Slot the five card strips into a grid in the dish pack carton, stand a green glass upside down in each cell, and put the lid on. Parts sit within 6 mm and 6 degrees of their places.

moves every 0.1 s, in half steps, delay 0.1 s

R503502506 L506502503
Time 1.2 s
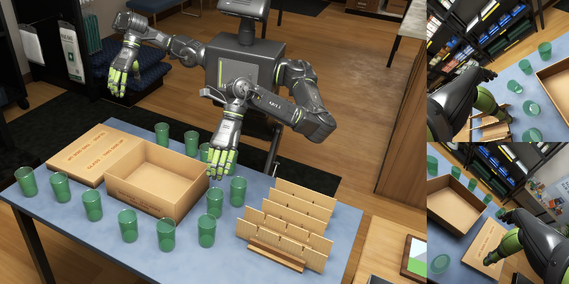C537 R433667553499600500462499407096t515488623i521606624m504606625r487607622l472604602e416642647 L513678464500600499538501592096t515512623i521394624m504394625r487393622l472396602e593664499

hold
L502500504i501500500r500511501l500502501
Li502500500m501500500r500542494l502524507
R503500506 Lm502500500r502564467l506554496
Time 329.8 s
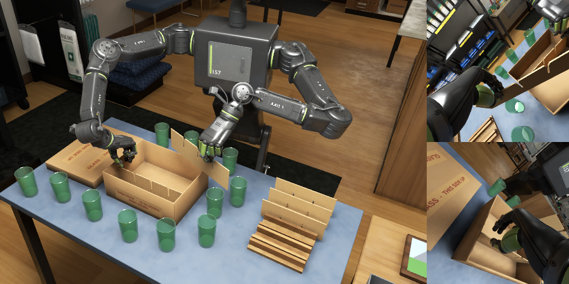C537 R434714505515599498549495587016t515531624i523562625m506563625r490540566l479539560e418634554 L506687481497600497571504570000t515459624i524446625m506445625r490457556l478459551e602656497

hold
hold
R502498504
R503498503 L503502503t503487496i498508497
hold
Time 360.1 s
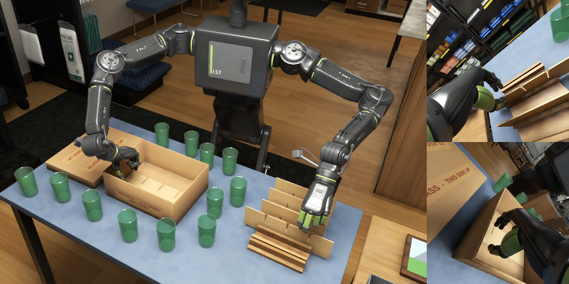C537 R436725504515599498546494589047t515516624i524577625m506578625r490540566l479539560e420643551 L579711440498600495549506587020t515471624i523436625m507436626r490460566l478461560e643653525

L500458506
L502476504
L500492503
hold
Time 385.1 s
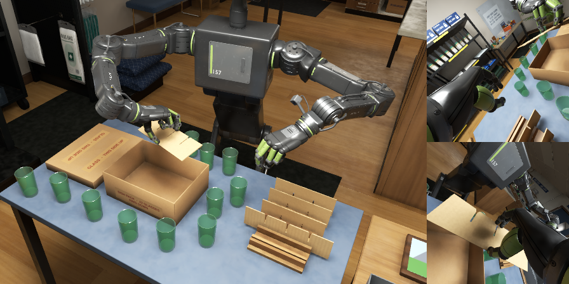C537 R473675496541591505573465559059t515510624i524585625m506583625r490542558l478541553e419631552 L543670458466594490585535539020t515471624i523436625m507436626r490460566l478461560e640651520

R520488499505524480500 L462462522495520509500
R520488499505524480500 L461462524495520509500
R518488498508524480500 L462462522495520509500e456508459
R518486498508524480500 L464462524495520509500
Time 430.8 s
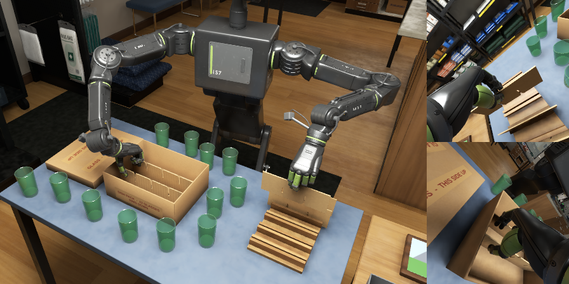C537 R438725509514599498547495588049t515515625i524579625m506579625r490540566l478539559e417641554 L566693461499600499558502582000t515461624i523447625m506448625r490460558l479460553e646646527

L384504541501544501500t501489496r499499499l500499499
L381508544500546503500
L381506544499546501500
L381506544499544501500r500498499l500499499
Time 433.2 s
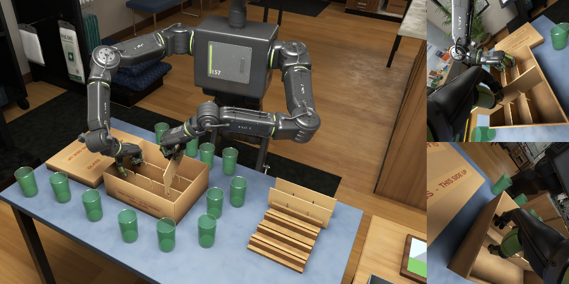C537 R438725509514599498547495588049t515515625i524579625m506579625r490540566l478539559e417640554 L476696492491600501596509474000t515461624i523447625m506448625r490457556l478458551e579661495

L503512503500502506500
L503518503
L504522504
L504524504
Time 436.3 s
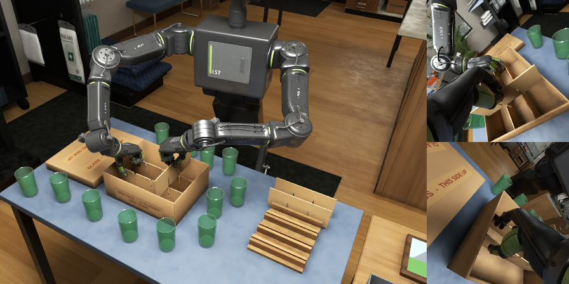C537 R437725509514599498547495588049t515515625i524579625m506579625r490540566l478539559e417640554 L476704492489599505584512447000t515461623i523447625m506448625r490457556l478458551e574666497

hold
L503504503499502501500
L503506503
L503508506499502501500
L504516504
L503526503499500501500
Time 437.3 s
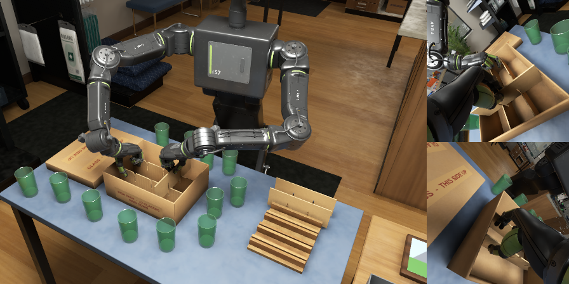C537 R437725509514599498547495588049t515515625i524579625m506579625r490540566l478539559e417640554 L476711492488599504583513446000t515461623i523447625m506448625r490457556l478458551e574670499

L503530503e475508506
L503526503e475510506
L504526504
L504528504
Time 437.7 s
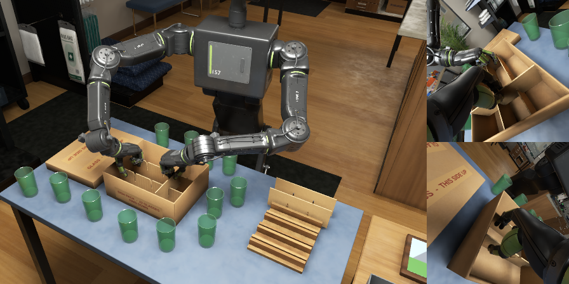C537 R438725509514599498547495588049t515515625i524579625m506579625r490540566l478539559e417641554 L476718492488599504583513446000t515461623i523447625m506448625r490457556l478458551e574673500

L504528504
L504528504
L503522503
L503514503
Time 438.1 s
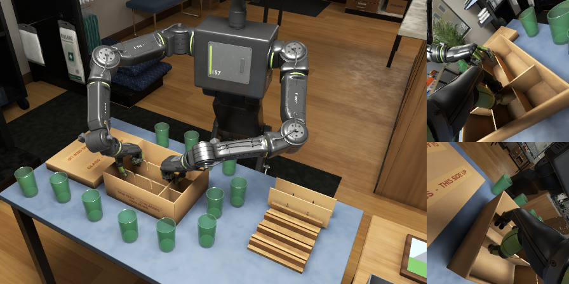C537 R437725509514599498547495588049t515515625i524579625m506579625r490540566l478539559e417640554 L476724492488599504583513446000t515461623i523447625m506448625r490457556l478458551e573676501

hold
hold
hold
hold
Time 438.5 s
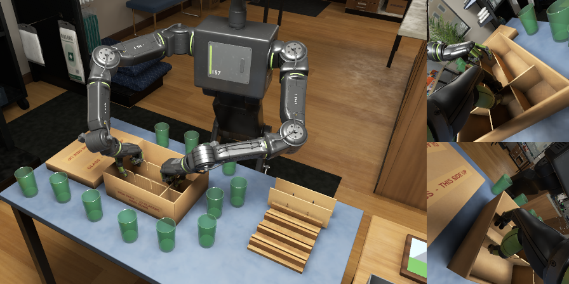C537 R437725509514599498547495588049t515515625i524579625m506579625r490540566l478539559e417640554 L476726492488599504583513446000t515461623i523447625m506448625r490457556l478458551e573676501

L504500504t499492497i500503499m500505497
Lt500497499i500501500m500502499
Lt500501500i500499500m500499500
Lt500503500i500497500m500497500
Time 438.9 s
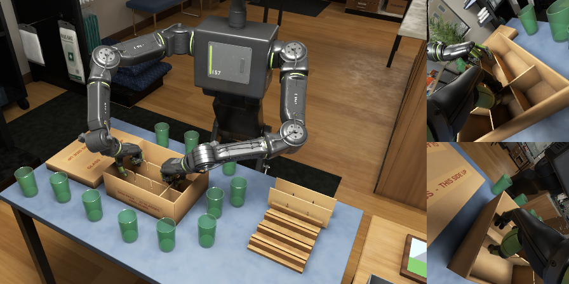C537 R437725509514599498547495588049t515515625i524579625m506579625r490540566l478539559e417640554 L476726492488599504583513446000t515462624i523446625m506448625r490457556l478458551e573676501

Lt500505500i500495500m500495500
Lt500507500i500493500m500490500r500501502l500501501
Lt500504500m500492500r500502506l501502505
Lt500502501r500502504l500502504
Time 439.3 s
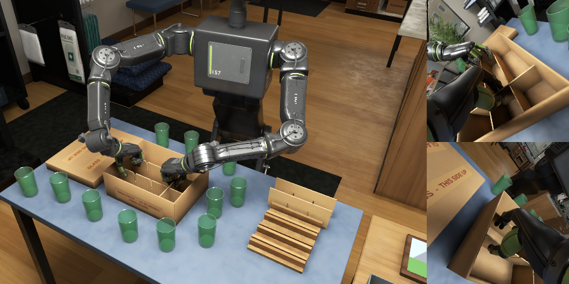C537 R437725509514599498547495588049t515515625i524579625m506579625r490540566l478539559e417640554 L476726492488599504583513446012t515468624i523440625m506440625r490458557l478459551e573676501

Lm500499500r500503504l501502504
R503498506 Li500499500r500502504l501501505
R503496506 Ll501500504
R502488504
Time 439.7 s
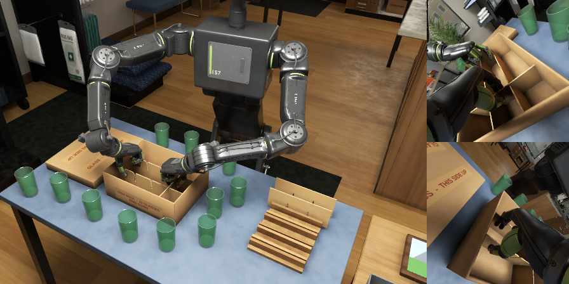C537 R438725509514599498547495588049t515515625i524579625m506579625r490540566l478539559e417640554 L476726492488599504583513446016t515469624i523438625m506437625r490461562l479461557e573676501

R502480504 Lr500499502l500500501
R502468504 L503492503
R502460504 L503480503
R503448506 L503456503
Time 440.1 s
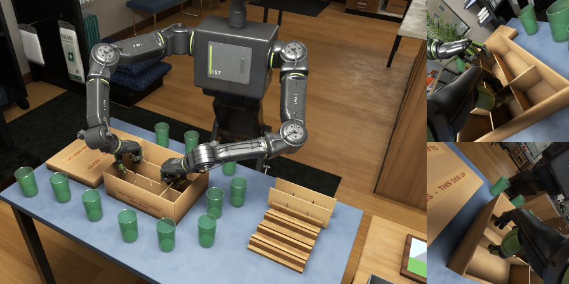C537 R437719508514599498547495588049t515515625i524579625m506579625r490540566l478539559e416637556 L476724492488599504583513446016t515469625i523438625m506438625r490460565l479461559e573676501

R503438506t500496500i500503500m500503500 L506436503t500502500i500498500m500498500
R500436508496496499500t500492500i500507500m500508500e515476484 L514430500500496500500
R497442511490490499500i500507500m500507500e508478494 L528440496500488500500
R491452521475480501500e489478520 L563462491501472499500e558480491
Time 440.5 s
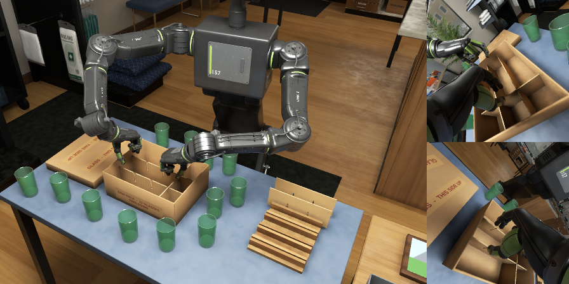C537 R437708509515599497546496589055t515512625i524582625m506582625r490540566l478539559e414630558 L477713492488599504584513447019t515470625i523436625m506436625r490460566l479461559e575671499

R482464533459468500500 L603484485501458499500
R477468539449460499500 L625494481500448497500
R477470542446458499500 L631500481501444496500
R474472542448456500500 L631502481503444497500
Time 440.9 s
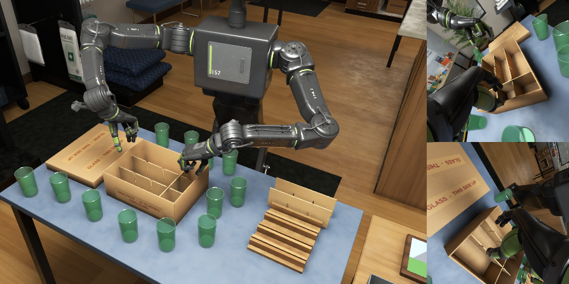C537 R433698514520593468521527594064t515508625i524586625m506586625r490540566l478539559e403623582 L500707488488599500597512479020t515470625i523436625m506436625r490460566l479461559e607667502

R473474540448456500500 L630502480503446497500
R471476539448458497500 L628502478504446496500
R471476539448458497500 L630504480504444496500e586468554
R473476538446456499500 L631502478501444496500e578460557
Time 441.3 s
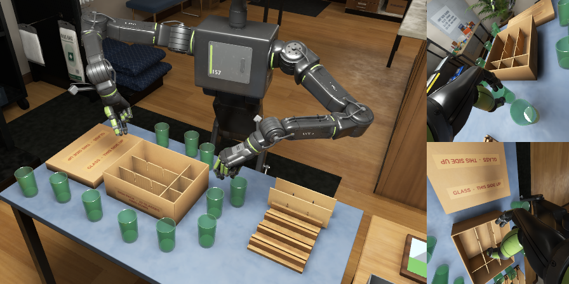C537 R427691521537573443493564577064t515508625i524586625m506586625r490540566l478539559e398631610 L528707482490600498597510521020t515470625i523436625m506436625r490460566l479461559e633660516

R473476538446456499500 L631502478501444496500
R473476538448458500500 L631502478503444497500
R473476535446458499500 L631504478501444496500
R471476533446456499500 L627512480501444496500
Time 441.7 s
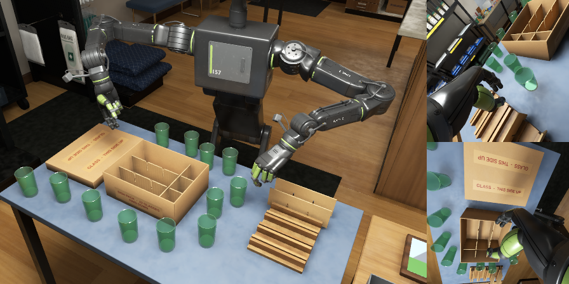C537 R422684528558547433474588539064t515507625i524586625m506586625r490540566l478539559e402643633 L557707477494600497580507560020t515470625i523436625m506436625r490460566l479461559e650648533

R470478532446456499500 L621522480501446496500
R471476530445456500500e510522518 L596530483501456496500
R474476530445456500500 L568532490501468499500
R475476529446456499500 L534522496500482500500
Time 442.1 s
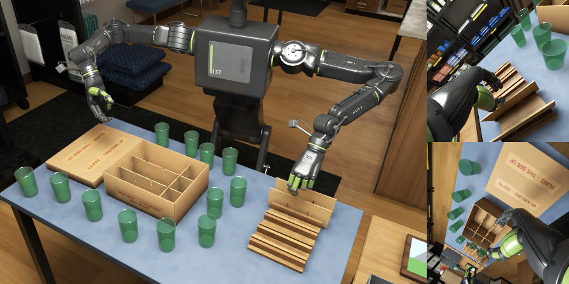C537 R417679534577523440470595497064t515507625i524586625m506586625r490540566l478539559e407650643 L578711473497600496556505583020t515470625i523436625m506436625r490460566l479461559e654642542

R475476529446456499500 L511508500499494499500
R479478525455464501500
R486484517466474501500e476466464
R495490511482486499500
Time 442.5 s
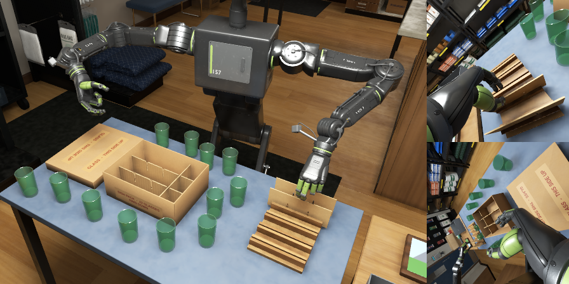C537 R411672541593502464479585451064t515507625i524586625m506586625r490540566l478539559e407652644 L583714472498600496549504587020t515470625i523436625m506436625r490460566l479461559e655641543

hold
hold
hold
L502516504
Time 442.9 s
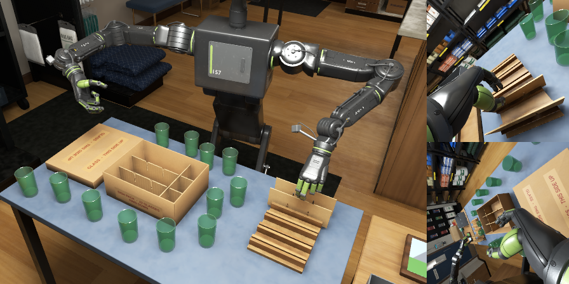C537 R410671542595500468482582446064t515507625i524586625m506586625r490540566l478539559e407651643 L583714472498600496549504587020t515470625i523436625m506436625r490460566l479461559e655641543

L499528504499500501500t500494500i500504500m500505500
L499540504
L500546506497500500500t500494500i500504500m500505500
L500538506t500495500i500504500m500505500
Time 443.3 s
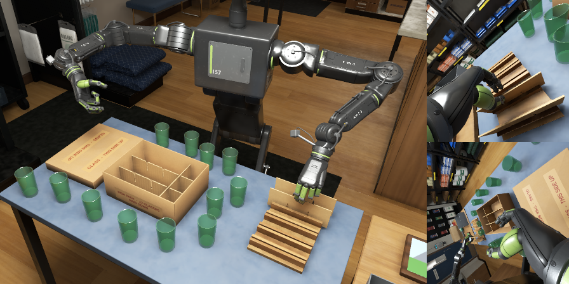C537 R410671542595500468482582446064t515507625i524586625m506586625r490540566l478539559e407651643 L582720472497600496549505587011t515466625i523439625m506440625r490460566l479461559e654643542

L502524504t500495500i500504500m500505500
L502514504t500495500i500504500m500505500
L502506504t500495500i500504500m500505500
Lt500499500i500504500m500501500
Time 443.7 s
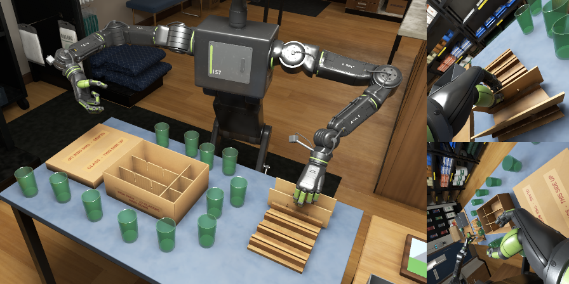C537 R410671542595500468482582446064t515507625i524586625m506586625r490540566l478539559e407651643 L582724472497600495549506587002t515461625i523444625m506445626r490460566l479461559e653645540

Li500505500m500500499
L503498503t500496499i500501500m500502499
L503490503t501490497i499502499m500505498r500500499l500500499
L502466504t502485495i499504498m499507498r500500497l501500497
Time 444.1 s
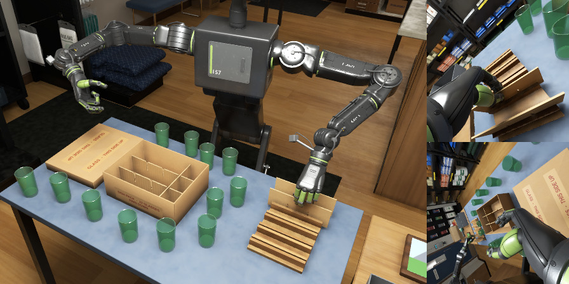C537 R410671542595500468482582446064t515507625i524586625m506586625r490540566l478539559e407651643 L582723472497600495550506587000t515460625i524445626m507446625r490460565l479461559e654644541

L502438504t502484494i499506497m499507497
L502410504m499508496r500500497l501499497
L499392504t501486495r500500497l501499497
L483396503500504500500
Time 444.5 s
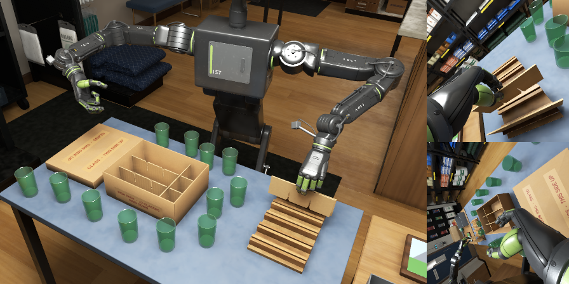C537 R410671542595500468482582446064t515507625i524586625m506586625r490540566l478539559e407651643 L582707472497600495549506587000t515459625i524445625m506446626r490460562l479461556e655640544

L462416505501512501500i498506498r500500497l500500498
L425454509501524501500
L394488513500532500500r500499497l500500498e451568398
L379504520500536500500e435570389
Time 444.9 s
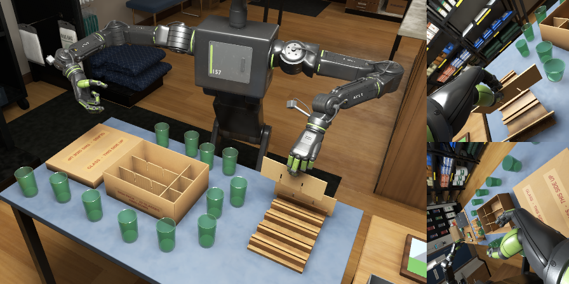C537 R410671542595500468482582446064t515507625i524586625m506586625r490540566l478539559e407651643 L569692473497600496560506580000t515459625i523445625m506447625r490460559l479460554e654641541

L375506527500538500500e422566390
L376506534500538500500r499499499l500499499e411562396
L377506537500538500500e404556404
L378506536499538501500e394546411
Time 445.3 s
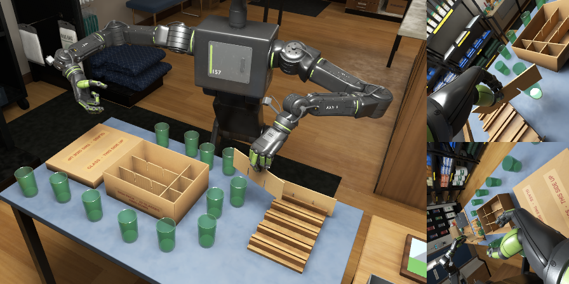C537 R410671541595500468482582446064t515507625i524586625m506586625r490540566l478539559e407651644 L538693480496600497583505556000t515459625i523445625m506447625r490459557l479459552e636655517

L378506536500538503500r500499499l500499499
L378506536501538501500
L376504534500538500500
L376504534500538500500
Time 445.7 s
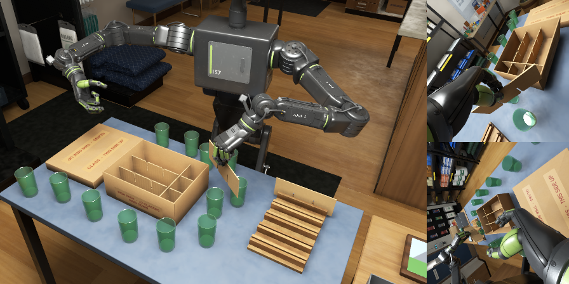C537 R410671542595500468482582446064t515507625i524586625m506586625r490540566l478539559e407651644 L511694488496600498595504530000t515459625i523445625m506447625r490458556l478458551e612662502

L377504537501538501500
L379504537501538501500
L378504536499538501500e365500482
L378506536499538501500e363496494
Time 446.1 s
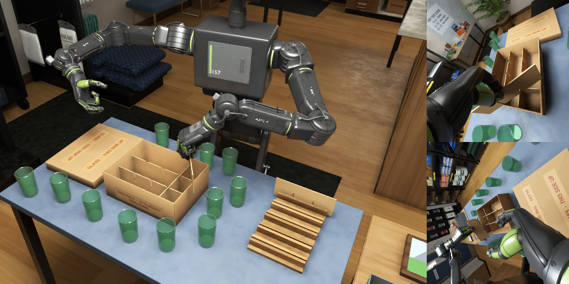C537 R410671542595500468482582446064t515507625i524586625m506586625r490540566l478539559e407651644 L483695495496600500600504501000t515459625i523445625m506447625r490458556l478458551e585663496

L383504533500536503500e364496506
L406502527500530503500
L435502522500520503500
L471502514500510500500
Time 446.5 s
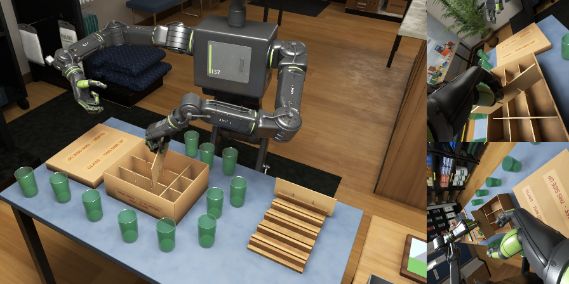C537 R410672542595500468482582446064t515507625i524586625m506586625r490540566l478539559e407651644 L461696501496600501597504478000t515459625i523445625m506447625r490458556l478458551e562662498

L496500504
L504500501500500503500
hold
hold
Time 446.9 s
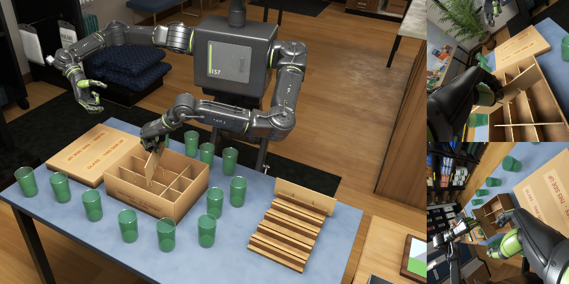C537 R410671542595500467482582446064t515507625i524586625m506586625r490540566l478539559e407651644 L460696501496600501597505476000t515459625i523445625m506447625r490458556l478458551e561662498

L504502504499502501500
L506504503497504503500t500487495r500499500
L507508501497506506500
L507512501497508506500
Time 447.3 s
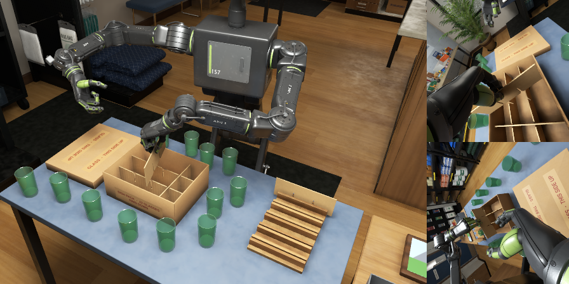C537 R410671542595500468482582446064t515507625i524586625m506586625r490540566l478539559e407651644 L460696501494600500596506474000t515459625i523445625m506447625r490458556l478458551e561662498

L506520503497506506500
L504524501497506503500
L504522504500512500500
L504516504500520500500
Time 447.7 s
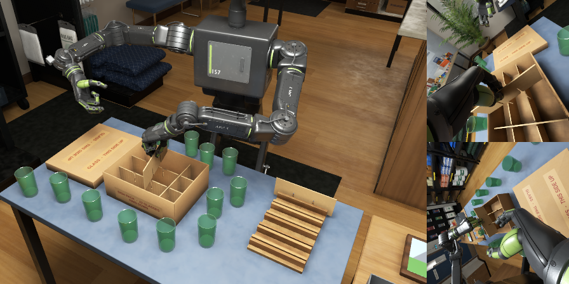C537 R410671542595500468482582446064t515507625i524586625m506586625r490540566l478539559e407651644 L460701501491600500594508467000t515459625i523446625m506447625r490457556l478458551e563666499

L503512503500526500500
L503510503500528500500
L503512503500524500500
L504518504500518500500
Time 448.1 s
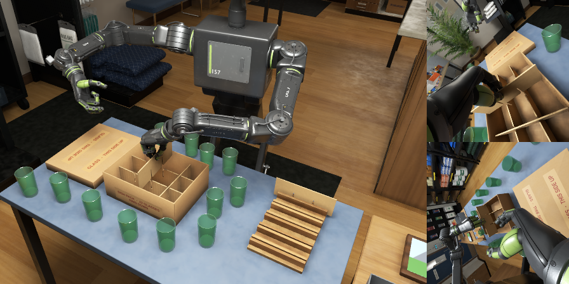C537 R410671542595500468482582446064t515507625i524586625m506586625r490540566l478539559e407651644 L460704500491600501586508450000t515459625i523446625m506447625r490457556l478458551e559667500

L504524504
L504528501
L504532501
L504534504
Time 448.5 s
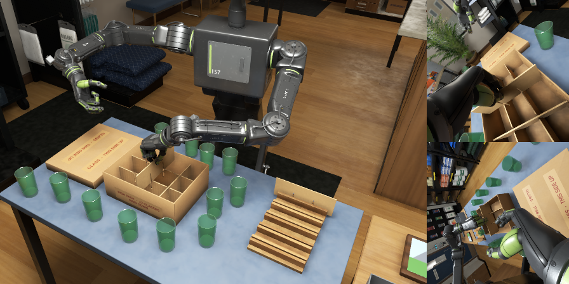C537 R410671542595500468482582446064t515507625i524586625m506586625r490540566l478539559e407651644 L460710500491600502584509446000t515459625i523446625m506447625r490457556l478458551e558670502

L504536504
L504538504
L504540504
L503538503
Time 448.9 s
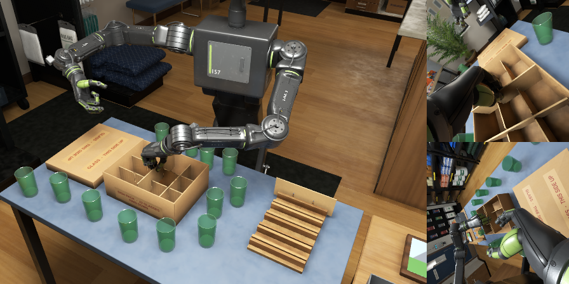C537 R410671542595500468482582446064t515507625i524586625m506586625r490540566l478539559e407651644 L460718500491600502584508446000t515459625i523446625m506447625r490457556l478458551e558674504

L504536504
L504530504e478504509
L504522504
L504512501
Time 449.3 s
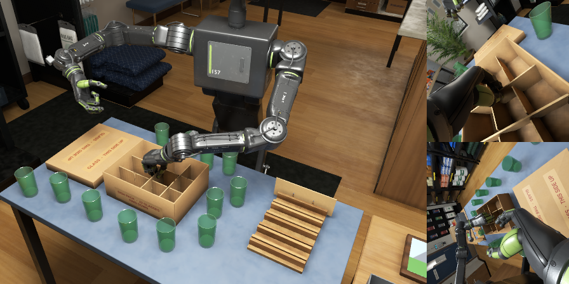C537 R410671542595500467482582446064t515507625i524586625m506586625r490540566l478539559e407651644 L460725501491600502584508446000t515459625i523446625m506447625r490457556l478458551e558676505

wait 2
L506500503
hold
Lt500490497i499505498m500506497
Lt500497499i500502499m500502499
Lt500501500i500499500m500499500
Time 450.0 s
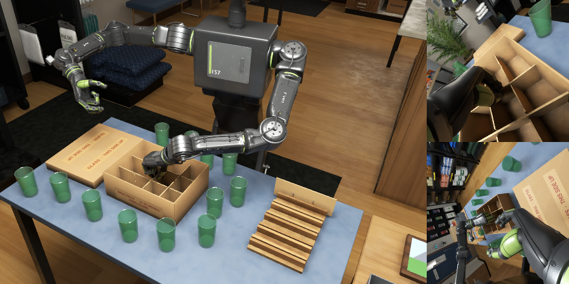C537 R410671542595500468482582446064t515507625i524586625m506586625r490540566l478539559e407651644 L460726500491600502584508446000t515460625i523446625m506447625r490457556l478458551e558677505

Lt500503500i500496500m500497500
Lt500504500i500495500m500495500
Lt500509499i500492500m500491500r500501502l500501504
Lt500507499i500495500m500494500r500502506l500501503
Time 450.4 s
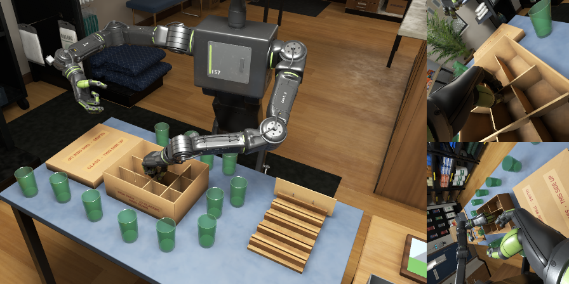C537 R410671542595500468482582446064t515507625i524586625m506586625r490540566l478539559e407651644 L460726500491600502584508446007t515464625i523441625m506443625r490457556l478458551e558677505

Lt500504500r500501504l501502506
Ll500501503
Lr500500502l500500503
Ll500500502
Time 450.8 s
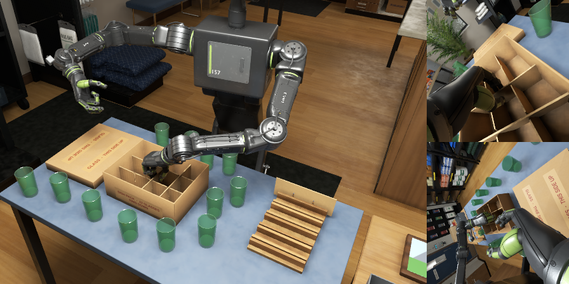C537 R410671542595500468482582446064t515507625i524586625m506586625r490540566l478539559e407651644 L460726500491600502584508446016t515469625i523437625m506438625r490459562l478460557e558677505

L504500504r500500502
Lr500500502
L504494504r500500502l501500501
L503482503r500500502
L504460501
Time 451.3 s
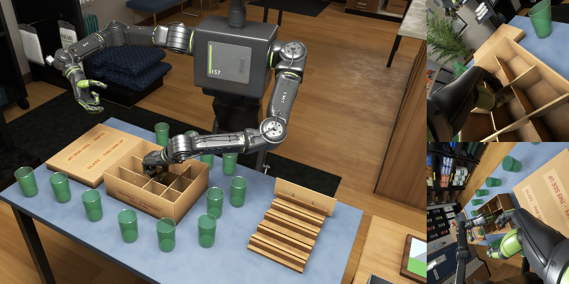C537 R410671542595500468482582446064t515507625i524586625m506586625r490540566l478539559e407651644 L460725501491600502584508446016t515469625i523437625m506438625r490459564l479461559e558677505

L506442503r500501501l500500501
L509432503r500501501
L520436499500494500500t500502500i500498500m500498500
L556456496500480500500
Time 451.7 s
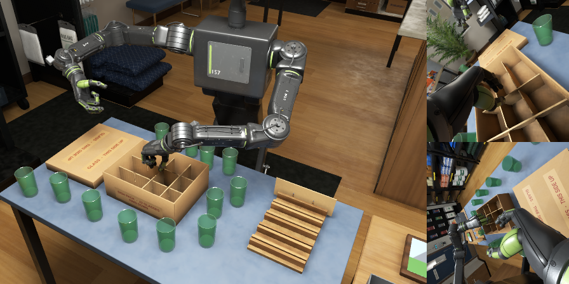C537 R410671542595500468482582446064t515507625i524586625m506586625r490540566l478539559e407651644 L462711500491600502585508448017t515469625i523437625m506437625r490460566l479461560e560671501

L593478492500468500500e591498482
L617494490501460499500e614502490
L626500490501456499500e620504501
L628502489501456499500
